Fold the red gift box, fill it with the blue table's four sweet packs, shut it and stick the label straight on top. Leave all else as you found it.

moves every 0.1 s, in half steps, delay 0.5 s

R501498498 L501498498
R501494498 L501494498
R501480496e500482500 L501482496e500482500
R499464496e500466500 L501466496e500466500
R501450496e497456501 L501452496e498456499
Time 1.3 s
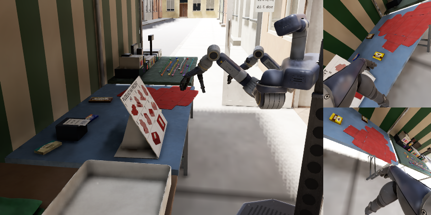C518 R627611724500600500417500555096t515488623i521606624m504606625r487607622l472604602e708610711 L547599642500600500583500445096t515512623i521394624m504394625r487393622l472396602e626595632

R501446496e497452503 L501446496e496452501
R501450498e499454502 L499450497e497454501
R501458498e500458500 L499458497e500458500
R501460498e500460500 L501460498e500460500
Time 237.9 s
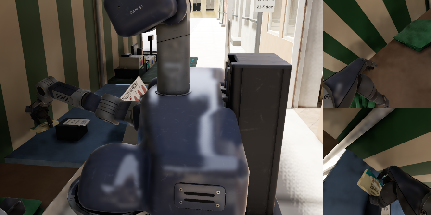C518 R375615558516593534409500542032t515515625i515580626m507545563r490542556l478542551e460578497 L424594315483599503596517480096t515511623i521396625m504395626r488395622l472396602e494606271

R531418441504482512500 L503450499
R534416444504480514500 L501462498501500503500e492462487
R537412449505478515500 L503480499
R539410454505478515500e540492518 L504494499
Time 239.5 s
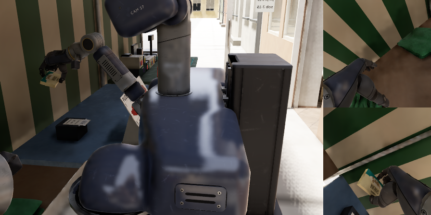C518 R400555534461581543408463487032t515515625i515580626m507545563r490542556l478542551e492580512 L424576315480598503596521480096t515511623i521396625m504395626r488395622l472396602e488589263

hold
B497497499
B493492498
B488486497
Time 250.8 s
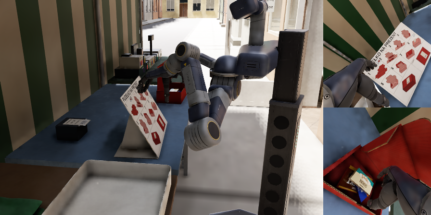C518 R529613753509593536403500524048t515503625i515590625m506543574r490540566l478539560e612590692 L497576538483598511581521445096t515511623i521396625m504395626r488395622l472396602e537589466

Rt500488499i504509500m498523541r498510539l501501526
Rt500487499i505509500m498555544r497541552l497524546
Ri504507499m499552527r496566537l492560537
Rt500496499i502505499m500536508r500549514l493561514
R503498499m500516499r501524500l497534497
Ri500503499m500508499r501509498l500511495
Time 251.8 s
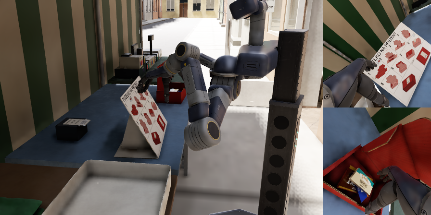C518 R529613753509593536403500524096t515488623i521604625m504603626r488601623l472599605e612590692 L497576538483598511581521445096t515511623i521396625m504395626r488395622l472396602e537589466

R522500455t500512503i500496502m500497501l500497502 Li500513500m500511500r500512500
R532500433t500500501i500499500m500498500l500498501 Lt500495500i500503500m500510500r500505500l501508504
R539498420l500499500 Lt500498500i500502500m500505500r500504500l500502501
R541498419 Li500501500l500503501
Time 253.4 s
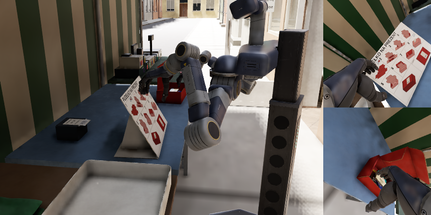C518 R545613720509593536403500524093t515493624i521601625m504601625r488602622l472601604e631605685 L497576538482598511581521445071t515496624i521410626m504410626r488409622l473407608e537589466

B501492502
B502486503
B503480504
B504475505
B504470507
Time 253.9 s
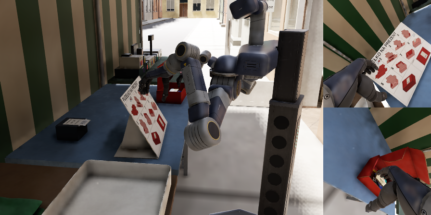C518 R545613720509593536403500524093t515493624i521601625m504601625r488602622l472601604e631604686 L497576538483598511581521445071t515496624i521410626m504410626r488409622l473408608e537589466

B505464508
B506459509
B507455510
R503502503 B507451511
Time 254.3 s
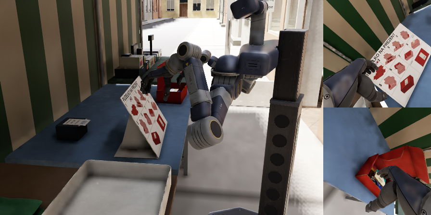C518 R546613726509593536403500523093t515493624i521601625m504601625r488602622l472601604e633604694 L500576543483598511582521446071t515496624i521410626m504410626r488409622l473408608e541589473

B508446512
B508443513
L504498501 B509440513
B509437514
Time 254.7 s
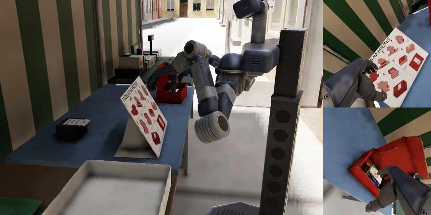C518 R549613742508593537402500520093t515493624i521601625m504601625r488602622l472601604e636604711 L508576557482598510583521449071t515496624i521410626m504410626r488409622l473408608e551589487

B510434515
B510432515
B511430515
B511429516
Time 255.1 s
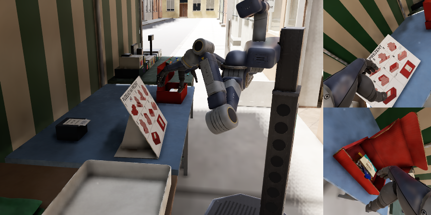C518 R551613760506593537401500517093t515493624i521601625m504601625r488602622l472601604e640604735 L517576574482598510585521452071t515496624i521410626m504410626r488409622l473408608e563589509

B511428516
B511428516
B511428516
B510429516
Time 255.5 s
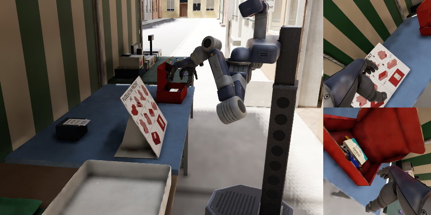C518 R553613785505593537401500512093t515493624i521601625m504601625r488602622l472601604e643604764 L528576598481598509587521455071t515496624i521410626m504410626r488409622l473408608e577589535

B510431515
B510432515
B510434515
B510436514
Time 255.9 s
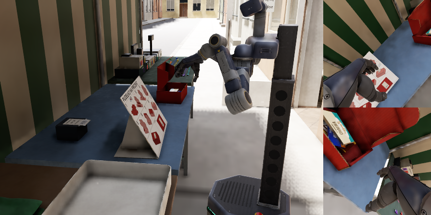C518 R554613812503593537400500507093t515493624i521601625m504601625r488602622l472601604e645604796 L538576624481598508589521460071t515496624i521410626m504410626r488409622l473408608e591589563

B510439513
B509442513
B508446512
B507450511
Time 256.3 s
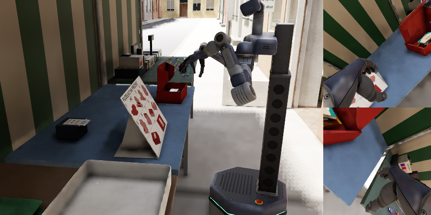C518 R555613838501593537400500503093t515493624i521601625m504601625r488602622l472601604e646604825 L547576649481598507591521464071t515496624i521410626m504410626r488409622l473408608e602589590

B506454510
B506459509
B505464508
B504469507
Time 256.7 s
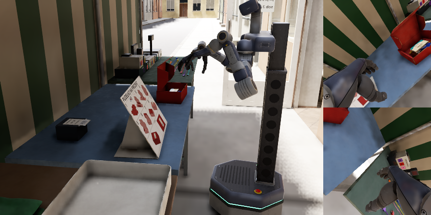C518 R553613860500593537400500498093t515493624i521601625m504601625r488602622l472601604e645604851 L554576672480598506592521468071t515496624i521410626m504410626r488409622l473408608e611589614

B504474506
B503480505
B502485503
B501491502
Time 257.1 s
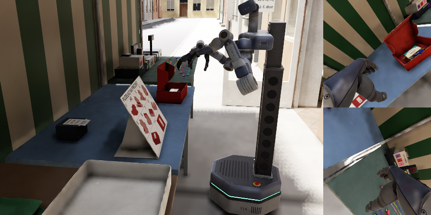C518 R552613877498593537400500495093t515493624i521601625m504601625r488602622l472601604e644604869 L558576688480598505593521471071t515496624i521410626m504410626r488409622l473408608e617589632

hold
hold
hold
hold
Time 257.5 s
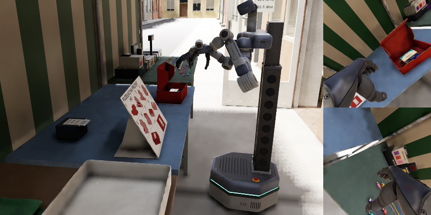C518 R551614886498593537400500494093t515493624i521601625m504601625r488602622l472601604e643604878 L560576698480598505594521472071t515496624i521410626m504410626r488409622l473408608e620589641

hold
hold
R492498476492496497500 L486494523
R480498448483492494500 L470490544
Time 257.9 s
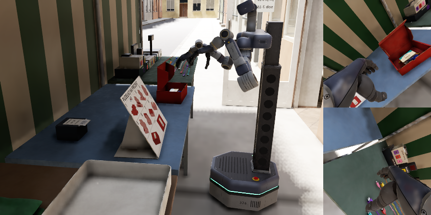C518 R551613887498593537400500493093t515493624i521601625m504601625r488602622l472601604e643604879 L560576698480598505594521472071t515496624i521410626m504410626r488409622l473408608e620589641

R470500430475488491500 L455486562500498500500
R465500420471488492500 L446484574
R462500415469486491500e446488490 L444482582500500500500
R465500413467486491500e447488488 L444482582501498498500
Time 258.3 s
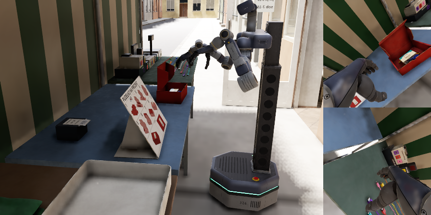C518 R551613886498593537400500493093t515493624i521601625m504601625r488602622l472601604e642604879 L560576698480598505594521473071t515496624i521410626m504410626r488409622l473408608e618587641

R465498413469486491500 L444480582
R463500413469486491500 L444480582e421440551
R463500413469486491500 L442482579e428444560
R463500413469486491500 L442482579500498500500e426462567
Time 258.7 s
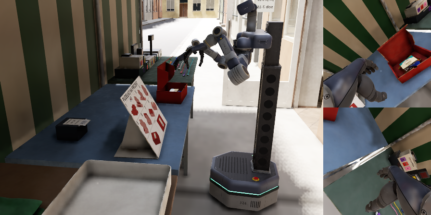C518 R543614869501598518401504484093t515493624i521601625m504601625r488602622l472601604e631602878 L549573713481598505594520473071t515496624i521410626m504410626r488409622l473408608e599573644

R462500415469486491500 L444482580e423480579
R462504415467486491500 L444482582e430488584
R461502412467486491500 L442482581e444482582
R463502413469486491500 L442482579500498500500e455474580
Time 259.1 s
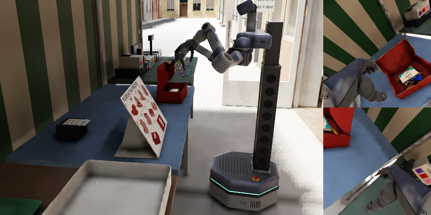C518 R534614847509599492405506470093t515493624i521601625m504601625r488602622l472601604e619601873 L534569734482598504595519474071t515496624i521410626m504410626r488409622l473408608e581559655

R466502416471488492500 L446482574e465472577
R468502423473488493500 L452482570
R472502435477490494500 L461486556
R479500450482494496500 L470490543502498501500
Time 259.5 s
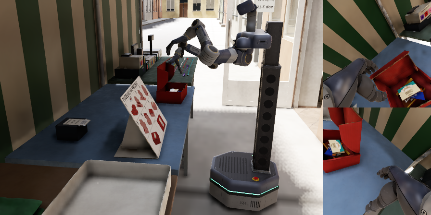C518 R526615829518594472409505460093t515493624i521601625m504601625r488602622l472601604e607600865 L523565750483598504595518475071t515496624i521410626m504410626r488409622l473408608e566554673

R490500473 L484492522
R501498492498500499500 L498496506
R504498499500500500500
hold
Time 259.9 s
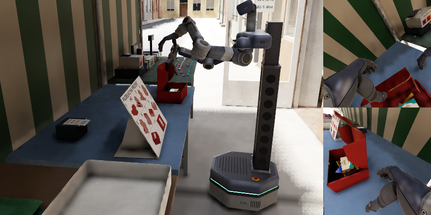C518 R518615809528584454414501449093t515493624i521601625m504601625r488602622l472601604e597598855 L510562767483599503596517476071t515496624i521410626m504410626r488409622l473408608e559549689

R501504496 L503504499
R498520482 L499522502
R496540465 L499542504
R493554449 L501552503
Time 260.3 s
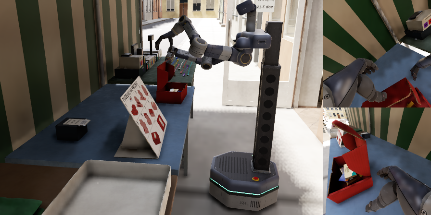C518 R516615806530582451414500448093t515493624i521601625m504601625r488602622l472601604e596598852 L508561770483598504596517477071t515496624i521410626m504410626r488409622l473408608e558548692

R493560442 L508552501e500522489
R499550449 L527540495e503518480
R506534458 L548526489e504514482
R514520467 L555522488e505514479
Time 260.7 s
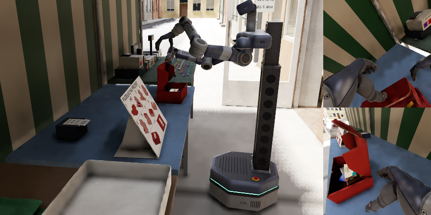C518 R516618803530582451414500448093t515493624i521601625m504601625r488602622l472601604e595600850 L508564771483598504596518477071t515496624i521410626m504410626r488409622l473408608e558552692

R515510476 L553524489t500501500e505516480
R511502487 L548530489e504518482
L546536489e505520480
Ri501499501 L544538490t500502500e505516485
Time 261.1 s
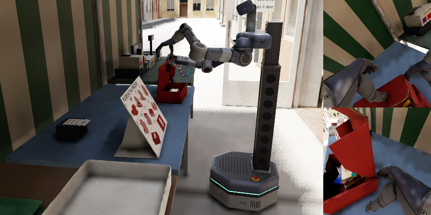C518 R515630791530582451414500448093t515493624i521601625m504601625r488602622l472601604e595605845 L513575770483598504596518477070t515495624i521410626m504410626r488409622l473408608e558556688

Ri501498501 L544540490
L542546489
L533558490
Ri502495501 L518572496
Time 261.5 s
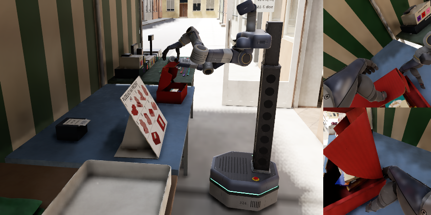C518 R516632787529582451414500449094t515493624i520602625m504601625r488602622l472601604e597607844 L522581768483598504596518477070t515495624i521410626m504410626r488409622l473408608e560559683

L503580499t500499500m500492505e501534492
Ri503492503 L489578502t500499500m500484508
Ri504489504 L479574505m500473509
Ri503493502 L483560505m500491500
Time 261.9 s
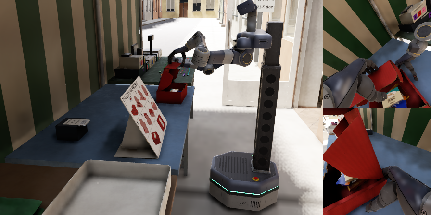C518 R517632787529582451414500449095t515493624i520604624m504601625r488602622l472601604e596607844 L531586765479598505595521477069t515496624i521411626m504414622r488409622l473408608e561563680

L496552501t501496501m500499499
Ri501494501 L500546500t501494501m500502499e504522495
L503540499t501492501
L504528499t501490501
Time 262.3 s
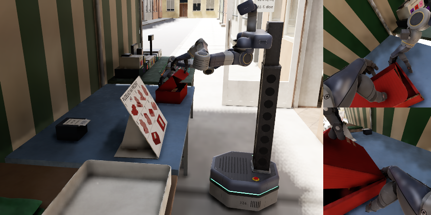C518 R516632787529582451414500449094t515493624i521603625m504601625r488602622l472601604e596607844 L532601765482598504596518477073t515499624i521410626m504413627r488409622l473408608e561570679

L507518498t501488501
Ri502493502 L505508498t501488501
Lt501493501r500503500l500503501
L500502500t500493501i500504500m500504500r500505500l500505501
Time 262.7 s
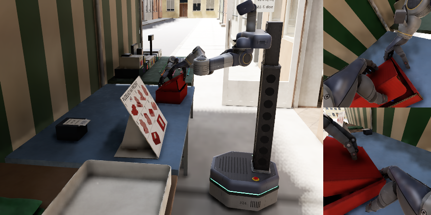C518 R516632787529582451414500449094t515493624i521602625m504601625r488602622l472601604e597608844 L531613766484599504596517477078t515503624i521410626m504410626r488409622l473408608e562575678

Lt500491501
Lt500493501i500503500m500503500r500502500l500501500
Ri501493502 L503498499499500496500t500497500i500500501m500501500r500499500l500498500
L505498498497500490500t500501500i500498500m500499500r500497500l500499500
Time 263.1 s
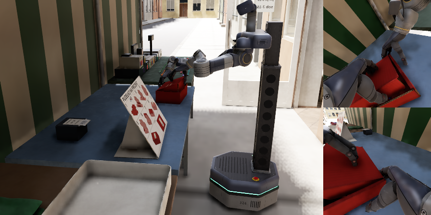C518 R516632787529582451414500449094t515493624i521602625m504601625r488602622l472601604e597607844 L532616765483598504596518476076t515500624i521409626m504408625r488410622l473408608e563577678

Ri501493502 L508498496497500490500t500502500i500497500m500498500r500495500l500498499
L512500496497500490500t500501501i500497500m500497501r500495500l500495498
L517502495497500490500t500502500i500496500m500496500r500495500
L517504493497500490500t501509498i500488498m500489500r500488500l500489495
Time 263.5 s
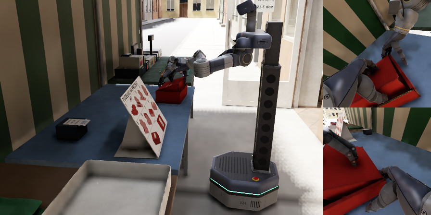C518 R516632787529582451414500449094t515493624i521601625m504601625r488602622l472601604e597607844 L532616765483598504596518477076t514501624i521411625m504409625r488414622l473412609e563577678

L517510495t501508499i500488498m499488500r500486500l499490495
Ri501497500 L516510497499498496500i499491497m499490500
L522492497t500501500l500498499e498492499
Ri500498500 L531472496499500497500e496480499
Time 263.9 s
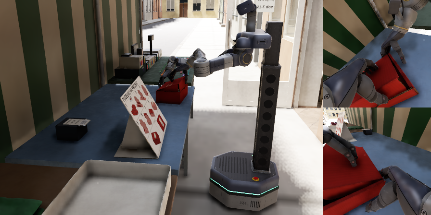C518 R516632787529582451414500449093t515493624i521599626m504601625r488602622l472601604e597607844 L534616765489599503596511476085t514505624i521405626m505404625r488408622l473408608e562576678

L544472494i500502502m500502501r500499500e496482505
L553488493i500504502m500504500l500499500
Ri500501500 L549510494i500502501m500504500
Ri500501500 L537526496m500503500l499499499
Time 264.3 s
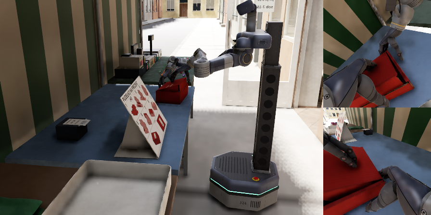C518 R516632787529582451414500449092t515493624i522598626m504601625r488602622l472601604e597607844 L538617764492600502597508477096t515513623i521392623m504389624r488394622l472397603e562576678

Ri500502500 L524534498i500500501
Ri500502499 L511532498m500504501
L504526499l500501501
L502520501m500505501
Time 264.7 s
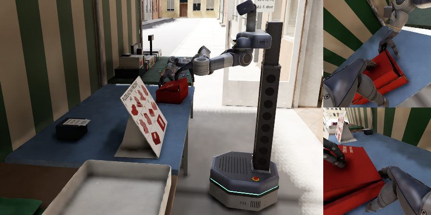C518 R517632787530582451414500448092t515493624i521598626m504601625r488602622l472601604e597607844 L548614762493600502597508476096t515512623i521394624m504391625r488393622l472396603e562575678

Ri500501500
Lm501504501l500499499
L503500499
hold
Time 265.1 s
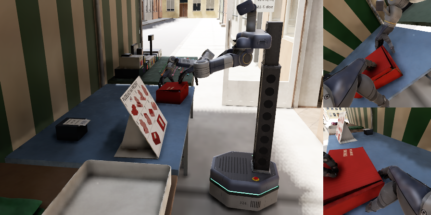C518 R516632787530582451414500448093t515493624i521600625m504601625r488602622l472601604e597607844 L551621762493600502597507476096t515512623i521395625m504391625r488393622l472396602e563579678

Lm500503501l500501501
hold
R495494509 L502486501l500500501e497486497
R489488519 L502468501l500499499
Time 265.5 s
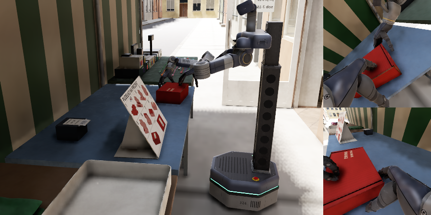C518 R516632787530582451414500448094t515493624i522601625m504601625r488602622l472601604e597607844 L551622762493600502597507476096t515512623i521396625m504393625r488393622l472397603e563580678

R495472526 L500448494m500499500
R506458530 L502434484m500498499
R520438533e504480531 L501428466m500498499e513466469
R534422531e508478537 L500426453e524466455
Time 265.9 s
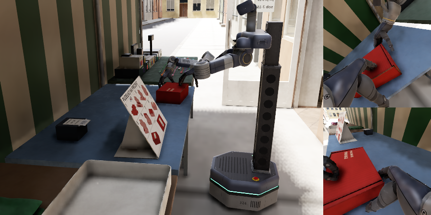C518 R516632788530582451414500448093t515493624i522601625m504601625r488602622l472601604e596607844 L551621762493600502597507476096t515512623i521396625m504396626r488393622l472397603e563579678

R541414529e509480535 L500434451e529476455
R541412529 L502446458e525484460
R537422528 L500466475
R532434524
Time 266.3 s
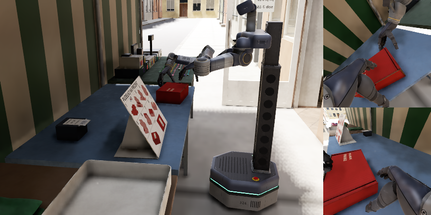C518 R516623794530582451414500448093t515493624i522601625m504601625r488602622l472601604e596603848 L551608758493600502597507476096t515512623i521396625m504394625r488393622l473399604e564572675

R520460516
L502500501
hold
hold
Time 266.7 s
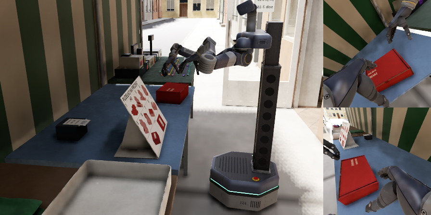C518 R525604801529582451414500449093t515493624i522601625m504601625r488602622l472601604e598599856 L551596749493600502597507476096t515512623i521396625m504394625r488393622l473399604e569568667

hold
hold
hold
R502500501
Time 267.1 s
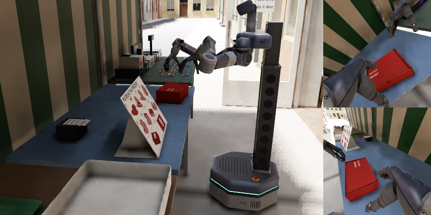C518 R527600803530582451414500448093t515493624i522601625m504601625r488602622l472601604e599598857 L550596749493600502597507476096t515512623i521396625m504394625r488393622l473399604e569568667

hold
hold
hold
hold
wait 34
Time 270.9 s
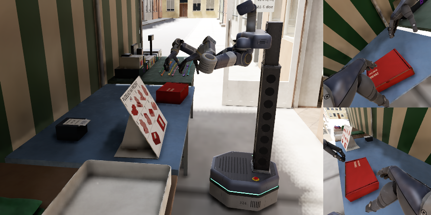C518 R527600803530582451414500448093t515493624i522601625m504601625r488602622l472601604e599598857 L550596749493600502597507476096t515512623i521396625m504394625r488393622l472397603e569568667

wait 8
R498490525502504507500t500507500i499494500m500494500r500494500l500496502
R491482550503508516500t500513500i499488500m500488500r500488500l500490504
R488474570503514520500t500512500i500489500m500488500r500488500
R486470582504516525500t500512500i500489500m500488500r500488500l501492503
R483468590505518527500t500513500i500489500m500488500r500488500l501488501e529494531
R481470589507518528500t500513500i500489500m500488500r500488500l500486501e527492531
R483470590508518526500t500510500i500488500m500488500r500488500l500490499
R484470588506518525500t500499500i500499500m500499500r500494500
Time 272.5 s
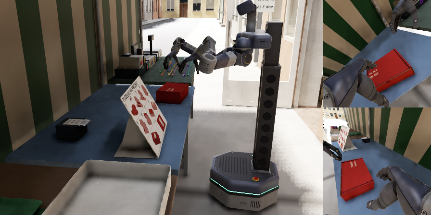C518 R524597812519585451412493454071t515504624i521590626m504591625r488591622l472592608e601598861 L550596749493600502597507476096t515512623i521396625m504394625r488393622l472397603e569568667

R483470585506518525500t500504499i500497499m500499499r500495500l500495500
R484472581506516525500t500501500i500496500m500496500
R486476571505514523500t500504500m500495500
R488480557504512518500t500503500m500496500
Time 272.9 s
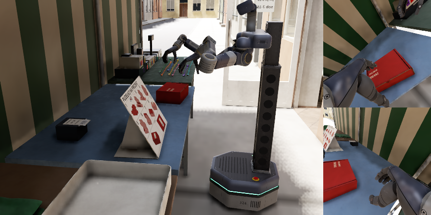C518 R519590832494589454409476465041t515519624i521575626m504575625r488576622l473577609e608597867 L550596749493600502597507476096t515512623i521396625m504394625r488393622l472397603e569568667

R492484542504510514500t500505500i500498500m500499500
R496488530503506510500t500502500i500499500m500499500
R498494516
R501496504499502502500
